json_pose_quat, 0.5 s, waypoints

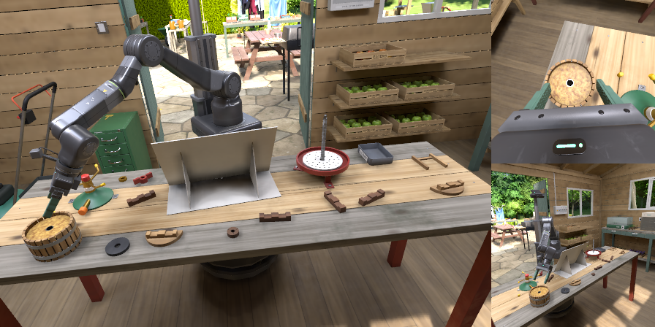R 344 -765 151, -10 -62 -78, -99 13 2, 90. Base. Camera 1285 -595 663, -76 42 -50, 51 86 -7
{"arm": {"position": [0.344, -0.765, 0.151], "rotation": [0.257, 0.624, -0.706, 0.212], "gripper": 0.090}, "base": [0.000, 0.000, 0.000]}

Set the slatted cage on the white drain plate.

{"arm": {"position": [0.343, -0.774, 0.133], "rotation": [0.250, 0.603, -0.727, 0.213]}}
